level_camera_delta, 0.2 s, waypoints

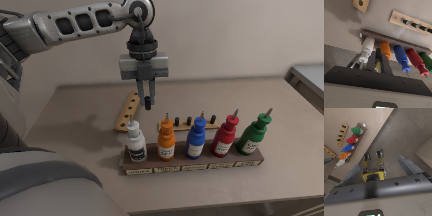R 324 2 93, 0 100 0, 81 0 -59, 110. L -40 290 321, 3 98 -20, 99 0 13, 15. Base. Head 36 45. Camera 1304, 0 71 71, 100 0 0

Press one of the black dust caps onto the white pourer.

R500500500500500500500 L481455466499514500485 B500500500 E499500
